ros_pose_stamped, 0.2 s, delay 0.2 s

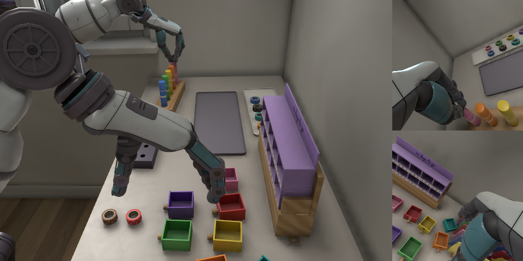R 683 -154 229, 0 0 -100, 100 0 0, 119, tips 21 -14 152, 30 130 154, 6 130 155. L 618 642 146, 7 4 -100, -96 -28 -8, 0, tips 21 -50 153, 34 -64 155, 9 -64 154. Base. Camera 752 -498 554, -4 83 -55, 100 2 -4
right_pose: {position: {x: 0.6833, y: -0.1544, z: 0.2290}, orientation: {x: 0.707, y: 0.707, z: 0.000, w: 0.000}}
right_gripper: {position: 0.1190}
right_thumb: {thumb_x: 0.0213, thumb_y: -0.0135, thumb_z: 0.1519}
right_index: {index_x: 0.0300, index_y: 0.1296, index_z: 0.1536}
right_middle: {middle_x: 0.0057, middle_y: 0.1302, middle_z: 0.1545}
left_pose: {position: {x: 0.6175, y: 0.6422, z: 0.1456}, orientation: {x: -0.800, y: 0.599, z: -0.014, w: 0.037}}
left_gripper: {position: 0.0000}
left_thumb: {thumb_x: 0.0212, thumb_y: -0.0495, thumb_z: 0.1534}
left_index: {index_x: 0.0338, index_y: -0.0642, index_z: 0.1548}
left_middle: {middle_x: 0.0088, middle_y: -0.0644, middle_z: 0.1539}
base: {forward: 0.0000, left: 0.0000, turn_left: 0.000}

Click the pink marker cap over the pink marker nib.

right_pose: {position: {x: 0.6792, y: -0.1566, z: 0.2211}, orientation: {x: 0.707, y: 0.707, z: -0.002, w: -0.004}}
left_pose: {position: {x: 0.6166, y: 0.6417, z: 0.1239}, orientation: {x: -0.800, y: 0.599, z: -0.013, w: 0.034}}
left_thumb: {thumb_x: 0.0241, thumb_y: -0.0726, thumb_z: 0.1438}
left_index: {index_x: 0.0303, index_y: -0.0499, index_z: 0.1502}
left_middle: {middle_x: 0.0078, middle_y: -0.0534, middle_z: 0.1488}
base: {forward: 0.0000, left: 0.0001, turn_left: 0.000}
